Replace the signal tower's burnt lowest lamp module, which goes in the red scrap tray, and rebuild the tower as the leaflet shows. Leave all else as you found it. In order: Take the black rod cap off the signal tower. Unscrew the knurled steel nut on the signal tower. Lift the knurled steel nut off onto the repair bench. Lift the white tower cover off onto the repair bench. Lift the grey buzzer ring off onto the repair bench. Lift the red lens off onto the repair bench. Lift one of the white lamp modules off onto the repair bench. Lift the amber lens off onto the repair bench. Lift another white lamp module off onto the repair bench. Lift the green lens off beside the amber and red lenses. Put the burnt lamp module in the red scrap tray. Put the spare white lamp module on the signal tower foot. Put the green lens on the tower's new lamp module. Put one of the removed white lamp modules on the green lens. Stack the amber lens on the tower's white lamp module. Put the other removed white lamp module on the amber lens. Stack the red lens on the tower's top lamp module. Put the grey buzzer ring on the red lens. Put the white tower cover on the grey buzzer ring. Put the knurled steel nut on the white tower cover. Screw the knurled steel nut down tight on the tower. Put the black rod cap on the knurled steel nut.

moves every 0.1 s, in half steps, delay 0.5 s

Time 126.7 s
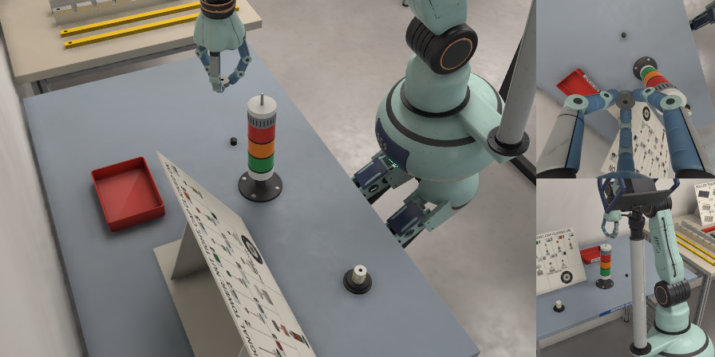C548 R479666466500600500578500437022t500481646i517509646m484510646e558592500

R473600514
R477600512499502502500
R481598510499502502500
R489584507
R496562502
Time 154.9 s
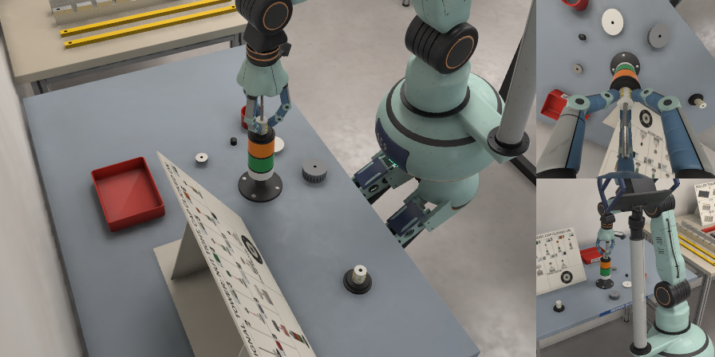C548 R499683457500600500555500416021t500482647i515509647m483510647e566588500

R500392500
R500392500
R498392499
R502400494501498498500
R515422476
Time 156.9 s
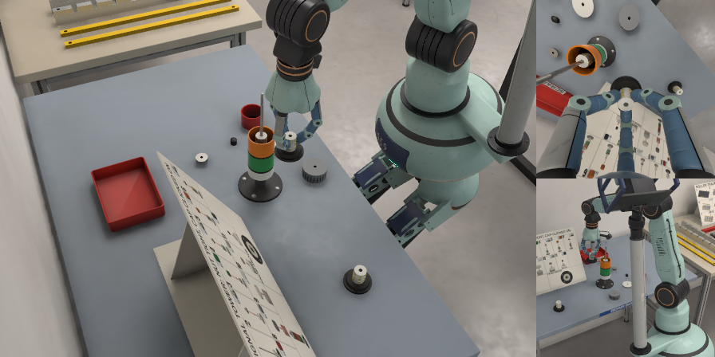C548 R512678437500600500555500417018t500483646i515508646m485509646e569588497

R505584494
R503564497i489494495m509494496
R503544500
R502528501
R500518500
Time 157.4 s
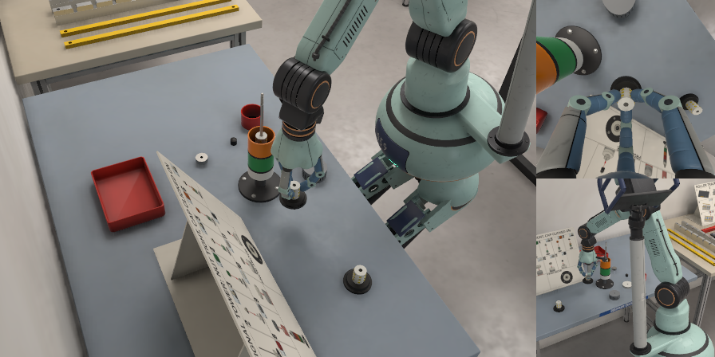C548 R515707432500600500555500417018t500483646i515508646m485510646e562594487

R500512500
hold
hold
hold
Rt500506498i491495496m507496497
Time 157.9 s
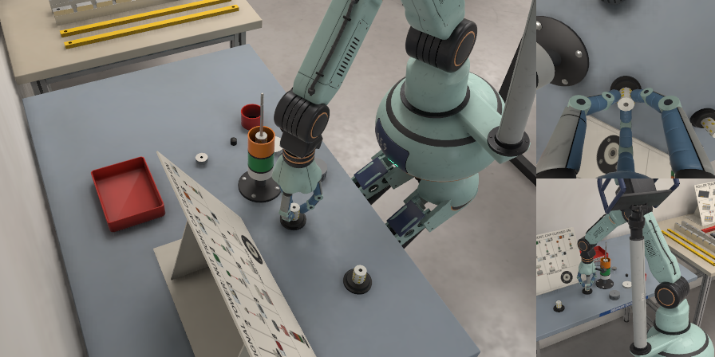C548 R516721432500600500555500417018t500483646i515508646m485509646e556599481

Rt500502499i497498499m502499499
Rt500499500i501501500m499501500
R499496502t500497500i503502500m497502500
R497482500t500495500i504502500m496502500
R499460502t500483500i515509500m486508500
R502434510t500474500i523513500m478513500
R505416522m481511500
R509416546495502496500
R511430569491502492500
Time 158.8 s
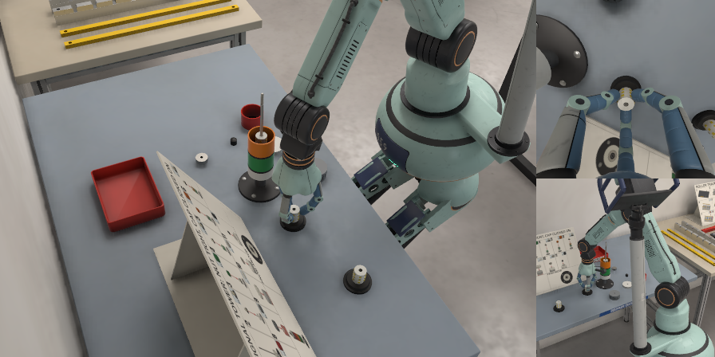C548 R516722432500600500555500417022t500481647i516509647m483510646e556600480

R509448586488500490500i501501500
R506458596486500488500m499500500
R493466599486500491500
R479468600486500491500
R462474593488500490500
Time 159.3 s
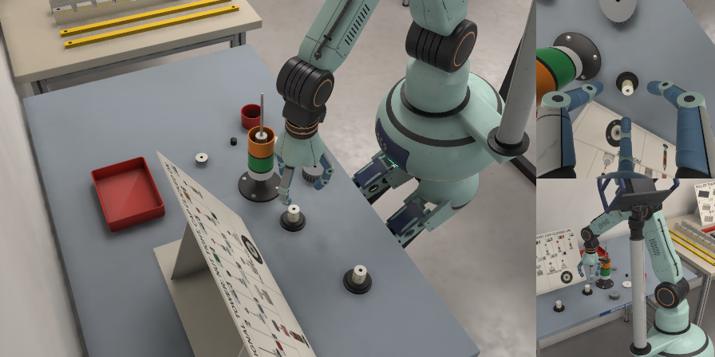C548 R517706435500600499555499417071t500456647i537521647m463522647e564592491

R446478590488500490500
R433486577488500490500
R426492561489500491500
R432494522492500494500
R447496479495500496500
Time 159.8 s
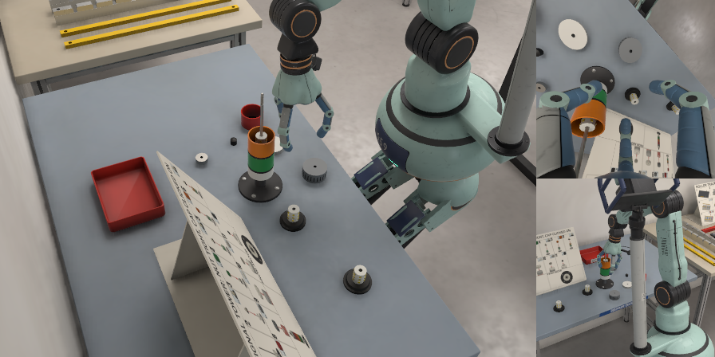C548 R518694459508599486554484417076t500454647i540523647m460523646e575585506

R467500436
R485506415
R495518428
R499528455
R500528482
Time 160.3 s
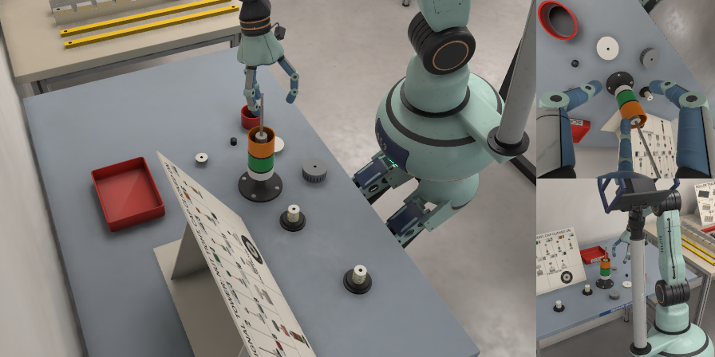C548 R500689479517595474552468421076t500454647i540523647m460523646e565588507

R501522496
hold
R500504500
hold
hold
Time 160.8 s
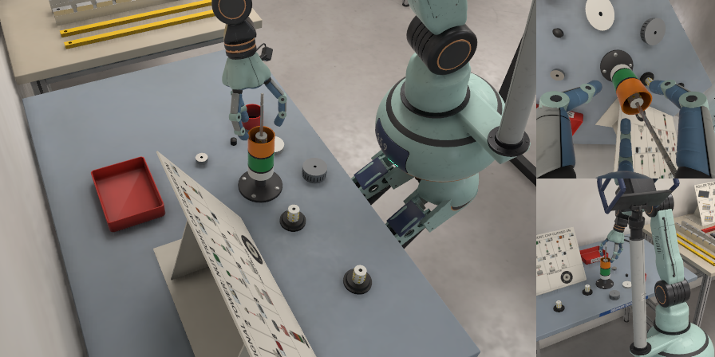C548 R496691463518595473552468421076t500454647i540523647m460523646e557592502

hold
Ri493496501m506496501
Ri496497502m504498502
Ri489494498m511494498
Ri489494498m511494498
Ri489494498m511494498
Ri489495497m511495497
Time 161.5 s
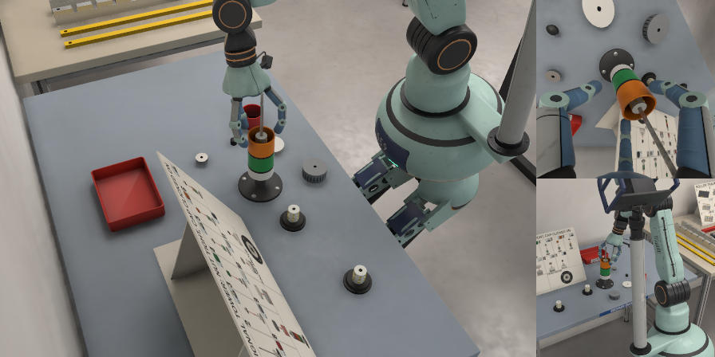C548 R496695462518595473552468421076t500454647i539523647m460523646e556593501

Ri488496497m512496497
Rm512497497
Ri489498497
hold
hold
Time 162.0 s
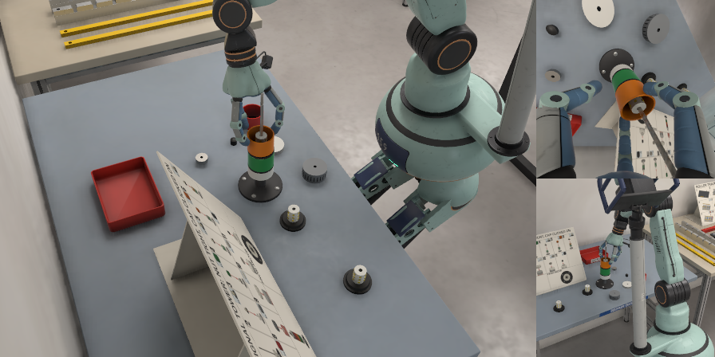C548 R496695462518595473552468421065t500454647i533517647m466517647e556593501

R499482502
R499458502
R500430500
R501408498
R500396500
R500394500
R497394500
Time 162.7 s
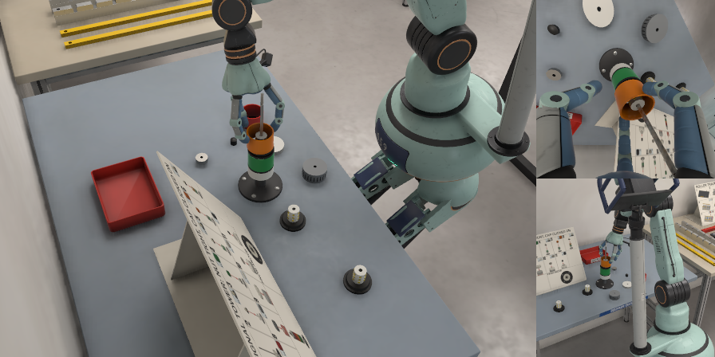C548 R495692462518595473552468421064t500454647i533517647m467516647e556592502

R495402503
R478426521
R460456539
R446498549
R442532554
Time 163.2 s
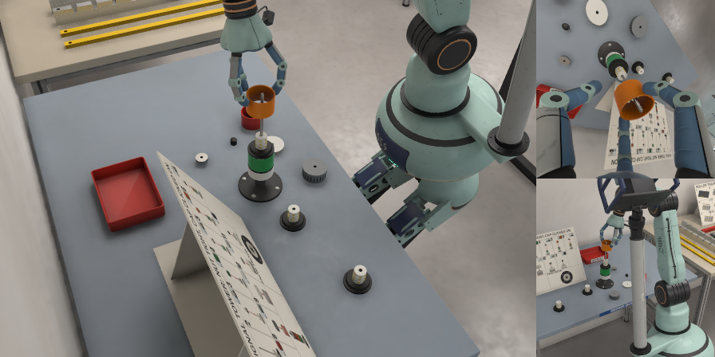C548 R496669462517595473552468421064t500454647i533516647m467516646e564588504

R444558555
R449574552
R453584547
R456588544
R457588542
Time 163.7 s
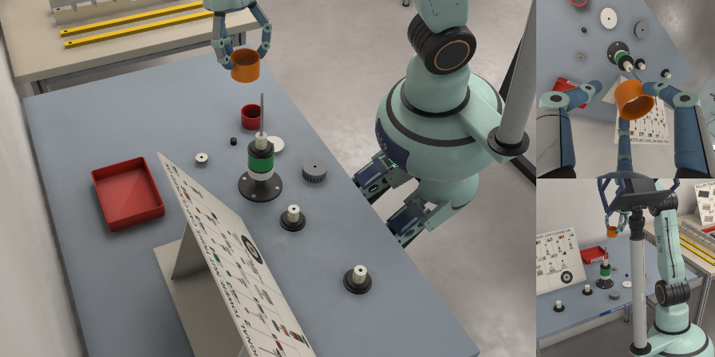C548 R487654471518595473552468421064t500454647i533516647m467516646e561590505

R459588544
R457590545
R456588544
R460588539
R462592539
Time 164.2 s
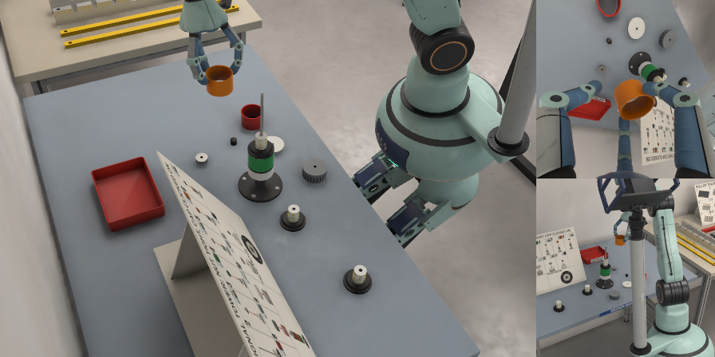C548 R473675484518594473552467421064t500454647i533516647m467516646e547597507

R466594534
R473592527
R484578516
R496558505
R500540500
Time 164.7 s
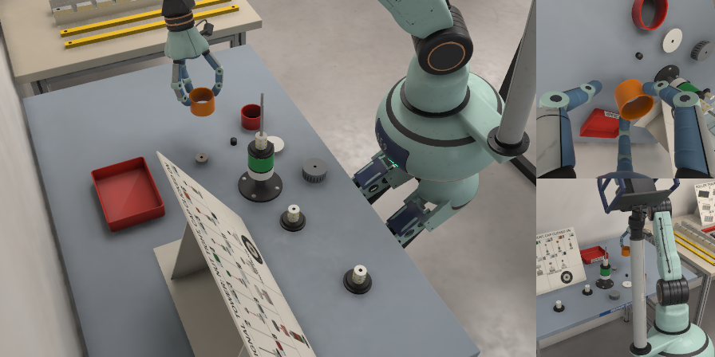C548 R463697494518594473552467421064t500454647i533516647m467516646e532608511

R500526500
R500518500
R500510500
R500504500
hold
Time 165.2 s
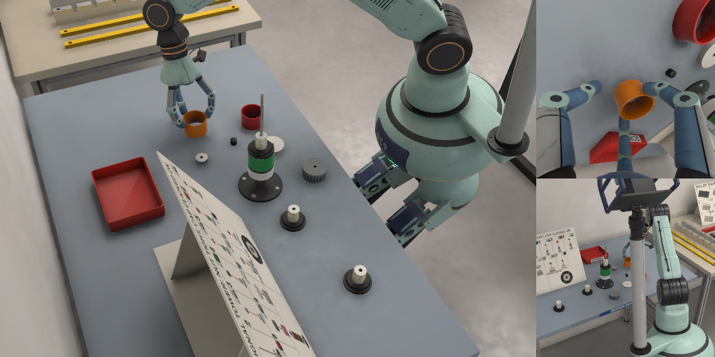C548 R457720500518595473552467421064t500454647i533516647m467516646e522620513

R500500500
hold
Ri492499498m509498498
Ri497499500m503499500
Rt500499500i501501500m499501500
Rt500496500i503502500m497502500
R500496500t500497500i503502500m497503500
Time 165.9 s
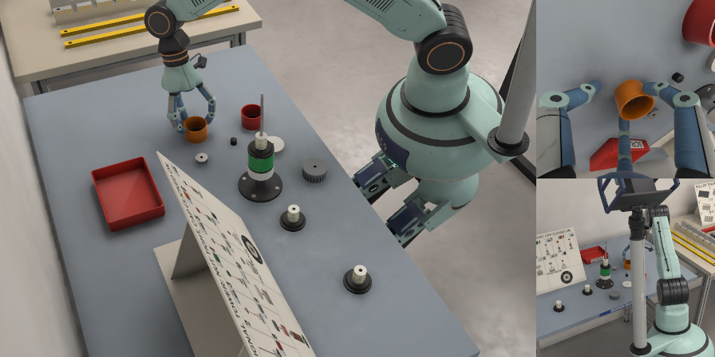C548 R457724500518595473552468421064t500454647i533517647m467516646e521622513

R500480500t500501500m498502500
R501460498i505504500m495504500
R512436489i504504500m496504500
R525422476i503504500
R540424458497500497500m499502500
R554436444492500494500
R562444435489500494500m500501500
R568450431489500494500
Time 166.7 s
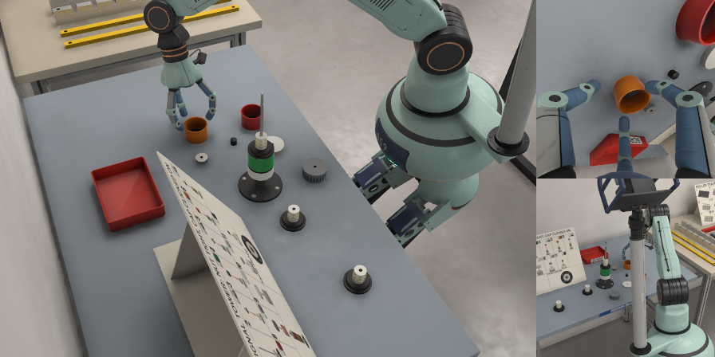C548 R457719500518595473552468421071t500453647i537519647m463519647e522620513

R569452433491500492500
R568454431491498492500
R569458430492498494500
R568464431494500495500
R566472433
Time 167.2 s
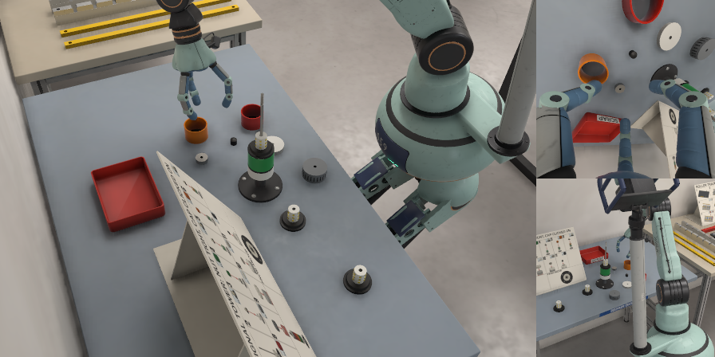C548 R469701488520593469551463422076t500454647i540523647m460522647e535606509

R558482439
R541490456
R526494475
R512498489
hold
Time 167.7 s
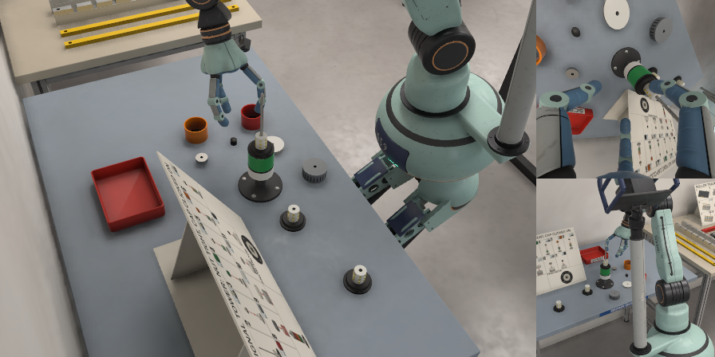C548 R487689469524590463549456425076t500454647i540523647m460523647e549596505

hold
hold
R500508500t500512500i489494500m510494500
R500516500
R500520500t500512500i489494500m511494500
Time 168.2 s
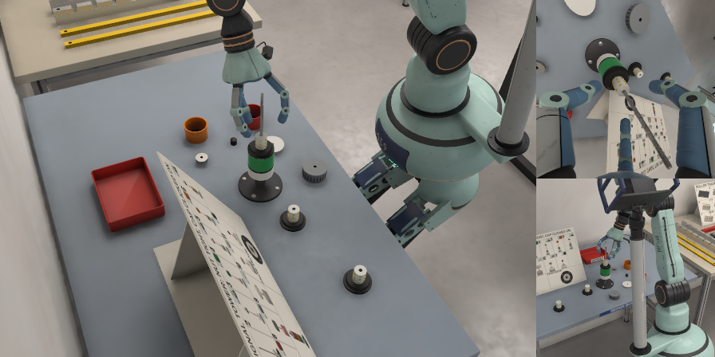C548 R497686459524589462549455425076t500454647i540523647m460523647e557592503

R500520500t500512500i489494500m511494500
R500520500t500503499i496498499m503498499
R500520500t500508497i489494496m511494496
R500518500t500502499i497498499m503499499
R500516500t500509498i490494497m510495497
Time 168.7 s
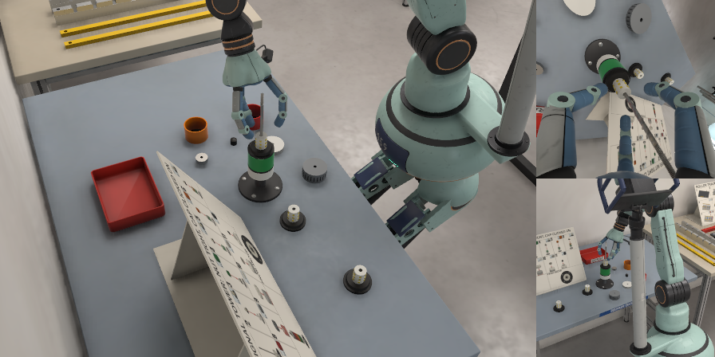C548 R498688459525589462549455425057t500464647i532518647m468518647e556592503

R500510500t500500502i501501502m500500502
Rt500500501i498499500m502499500
Rt500505499i491495497m508495497
Rt500515494i482489491m518489491
Rt500499501i504502502m497502502
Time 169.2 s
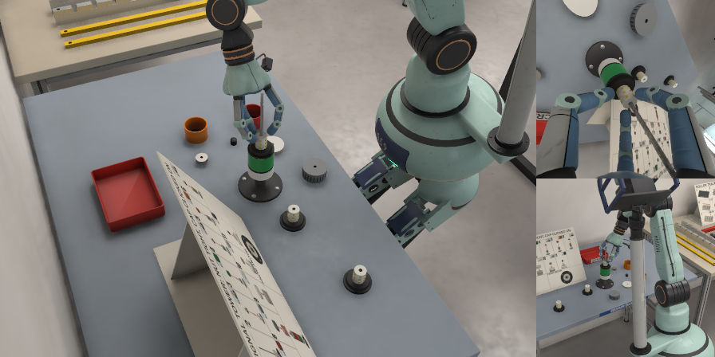C548 R497694459525589462549455426034t500474645i521512645m478513645e554594502

Ri506505503m495504503
Ri507507503m494506503
Ri504504501
Rt500504500i495497500m504498500
Ri495497499
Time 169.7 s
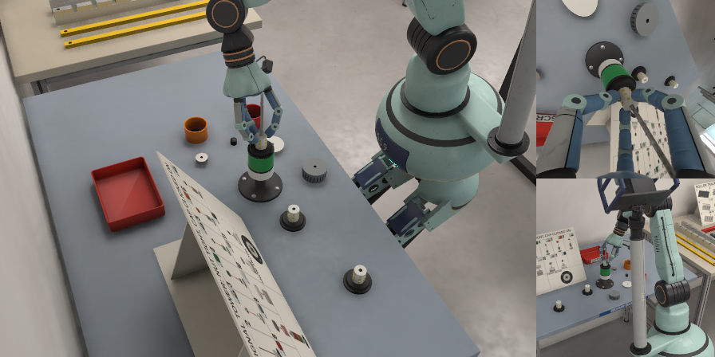C548 R498695459525589462549455425022t500482644i517508644m483509644e553594502

Rt500505500i495497499
Rt500504500i495497499m505497499
Rt500504501i499500500m501499500
Rt500504500
Rt500505500
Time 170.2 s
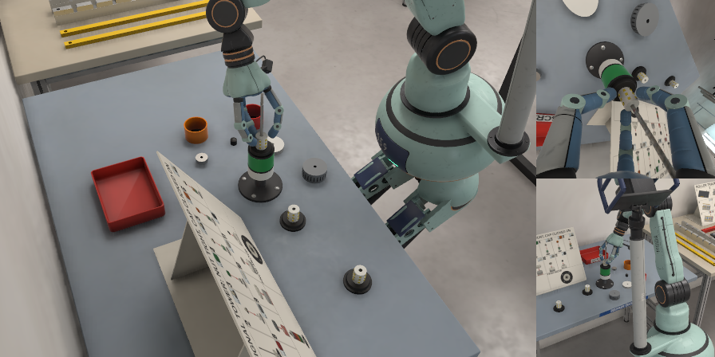C548 R497695459525589462549455425031t500478646i521512647m479512647e553594502

Rt500506500
Rt500505500
Rt500505500
Rt500502499i497498499m504498499
Rt500504497i492495496m508495496
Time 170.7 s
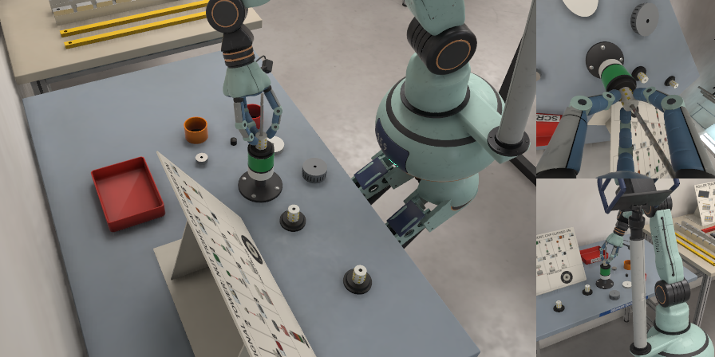C548 R497694459525589462549455425023t500484647i519511647m482510647e553594502

R500498500t500505496i490494495m510494495
R500480500t500505497i491495496
R500458500i492496497m509497496
R500428500
R500406500i492497497
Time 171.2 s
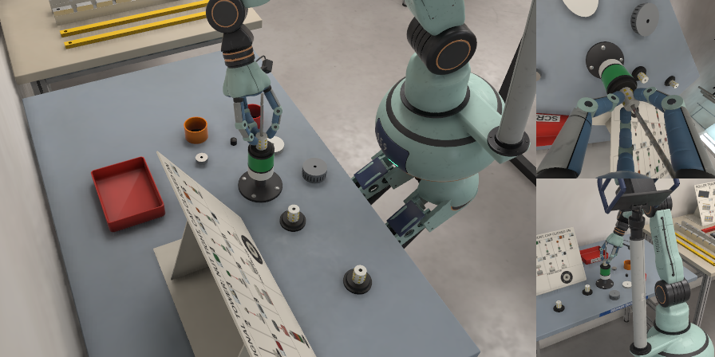C548 R497695459525589462549455425019t500490647i518511647m482510647e553594502

R500394500
R498392499t500505498i490496496m510496496
R498390499t500506497i489495495m512496495
R498392499i488495495
R498394499t500506497
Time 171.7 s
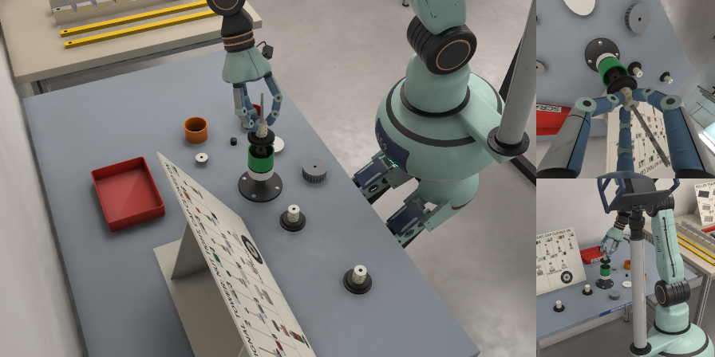C548 R497683459524589462549455425016t500490646i517509646m483509646e557592503

R493402496
R472428490
R447456482
R434498479497498497500
R437536479
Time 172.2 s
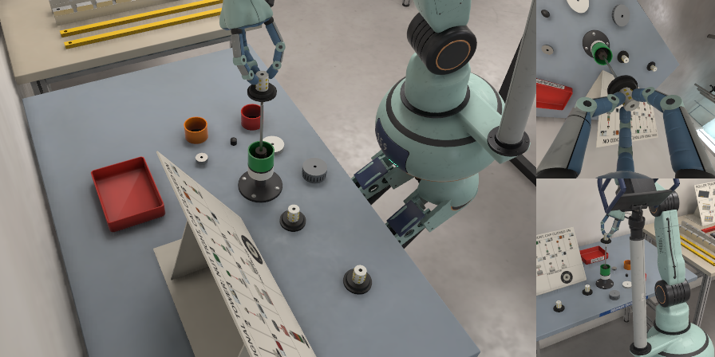C548 R497653459524590462549455425016t500491645i517509646m483509646e565588505

R449572483497500497500
R461594488
R469606490
R475606492497502500500
R477608494
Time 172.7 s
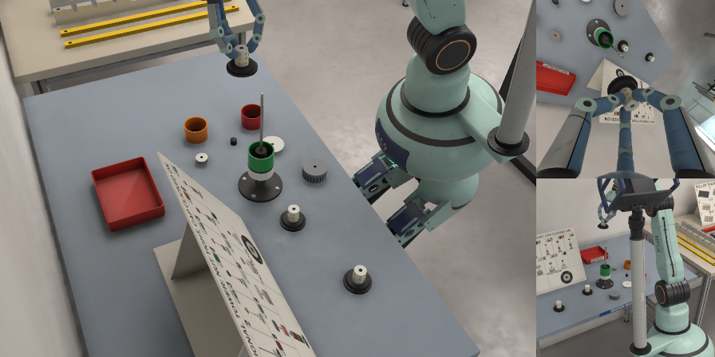C548 R488640456525589462549455425015t500491645i517509646m483509646e556593503

R478604495497500500500
R478608492
R478606495i487496494m513496494
R480608493498502499500
R480606493
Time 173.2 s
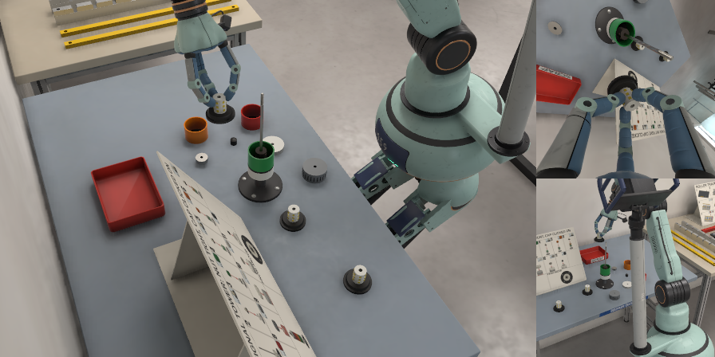C548 R477667452526588460548452426015t500491645i517509646m483509646e544600500

R483604496
R487600497
R493584499
R497564500
R500544500
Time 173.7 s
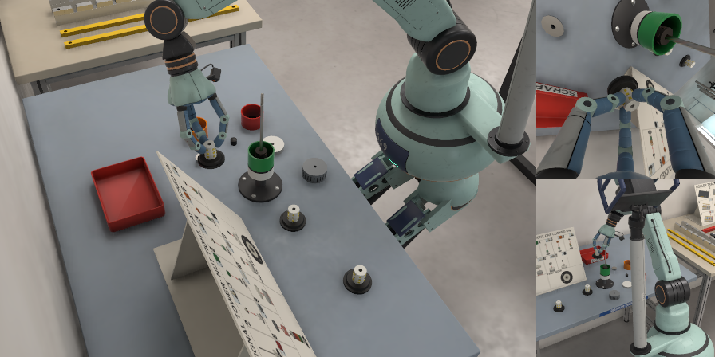C548 R471697450528587459547450427015t500491645i517510646m483509646e533610497

R501526498t500504498i488496494m512498495
R500518500t500502500i490497496m510499497
R500510500i491497496
R500506500t500502499i490497496m510498496
R500502500
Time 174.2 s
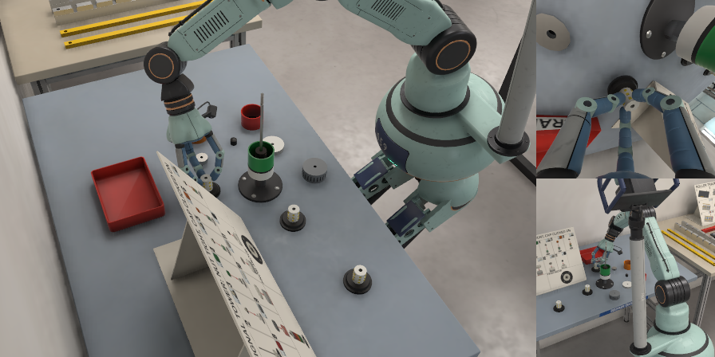C548 R468719450528587458547450427015t500491645i517510646m483509646e524622495

hold
hold
Ri492497497m508498497
R500500500500498500500t500501500i497499499m503499499
Rt500499500i501501500m499501500
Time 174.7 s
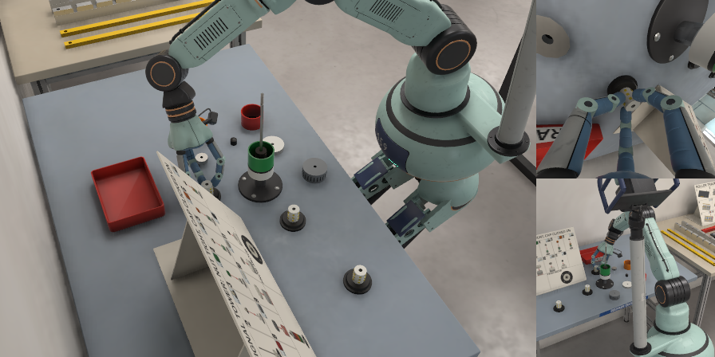C548 R468723450527587458547450427016t500491646i517510646m483510647e523624495

R500498500500500500500t500497500i503502500m497502500
R500482500t500494500i504502500m496503500
R500462500t500478500i515508499m486508499
R500436500t500468501i523513500m477513500
R500418500502500501500t500472501i519511500m481510500
R503412503505500504500i510506500m490506500
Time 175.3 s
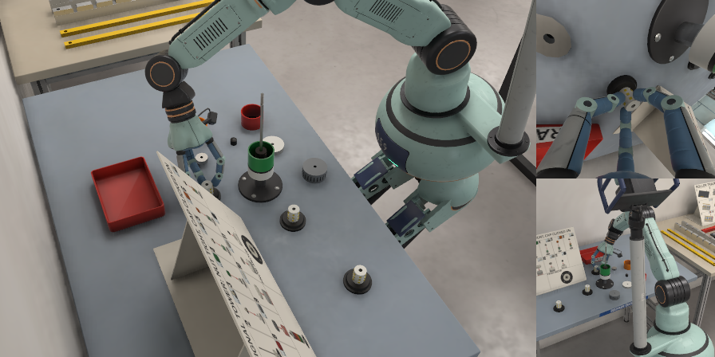C548 R468723450527587459548450428019t500490646i518511647m482511647e523624495

R511420512509500505500t500494500
R529442534512500507500
R544464557512500507500
R552484569512498507500
R553498565513498506500
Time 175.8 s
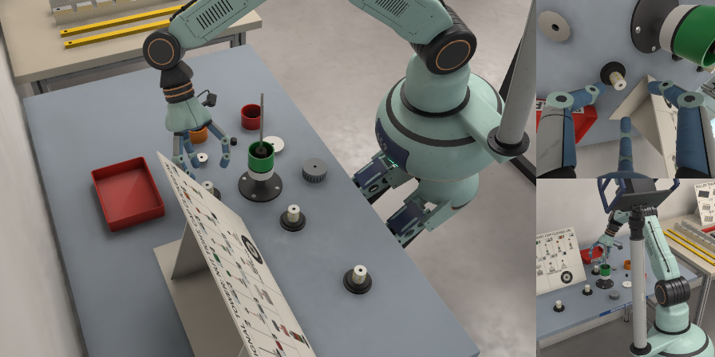C548 R468707450526588459548452427072t500458647i539523647m461522647e527618496

R546510541512500505500
R539514512507500504500
R551512488
R567510475
R558518478
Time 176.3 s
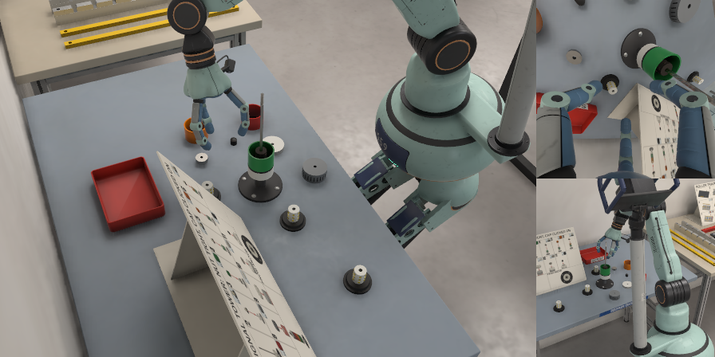C548 R478697463520593469551463423076t500454647i540523647m461523647e540603500

R534528487
R514530493
R503522497
R500510500
hold
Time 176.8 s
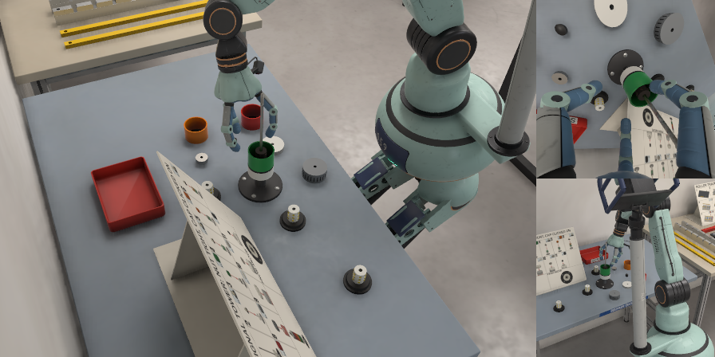C548 R493700463517595473552468421076t500454647i540523647m461523647e551595501

hold
hold
hold
Ri493496501m507496501
Ri496497502m504497502
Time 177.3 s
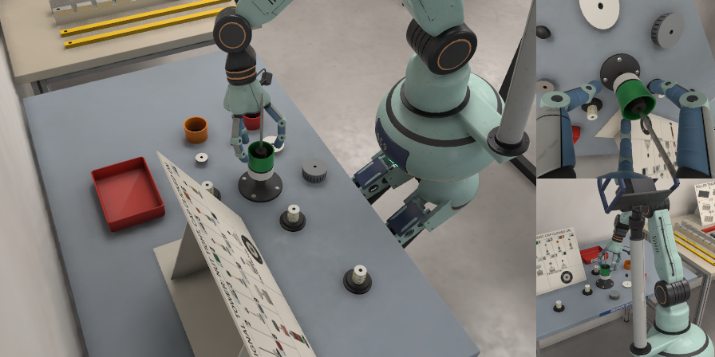C548 R496705462518595473552467421076t500454647i540523647m461523647e551596500

Ri489494498m510494498
Ri489494498m510494498
Ri489494498m511494498
Ri489495497m511495497
Ri489496497m512496497
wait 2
R499480502
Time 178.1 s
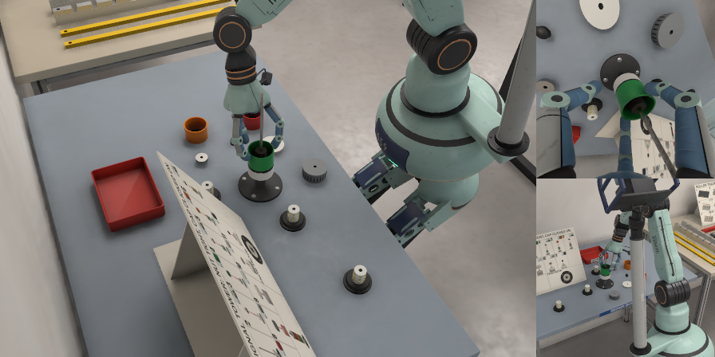C548 R496705462518595473552467421065t500454647i534518647m466518647e551596500

R499456502
R500426500
R501402498
R500394500
R498390499
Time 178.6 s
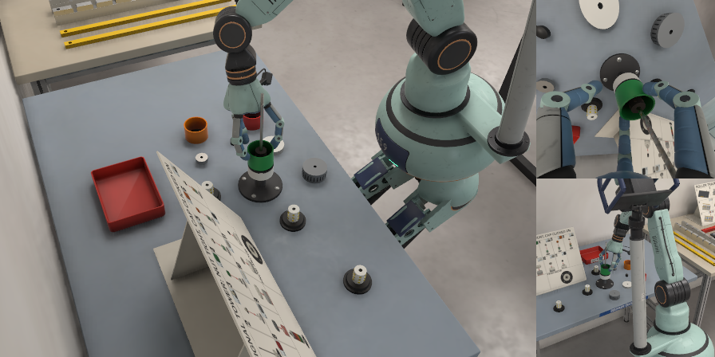C548 R496705462518595473552467421064t500454647i533517647m467517647e551596500

R498388499
R498390499
R496398505
R494412513
R481440539
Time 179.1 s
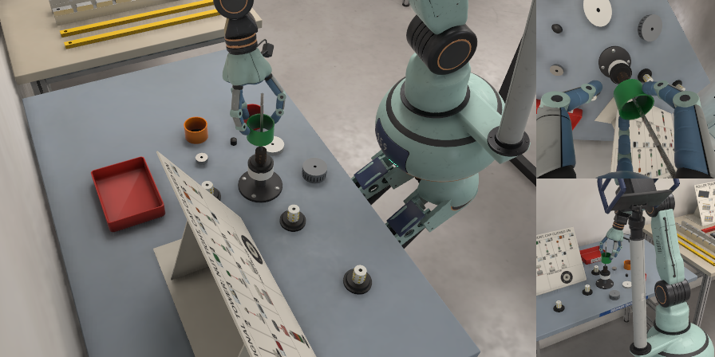C548 R496685462517595473552468421063t500454647i533516646m467516647e560590503

R469474563
R462516577
R461546582
R462568580
R466576573
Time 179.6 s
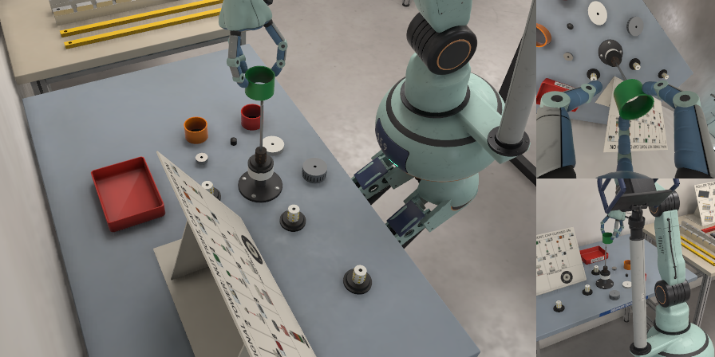C548 R495656463517595473552468421063t500454647i533516646m467516647e566587505

R468580570
R468582570
R469580568
R468580567
R469582568
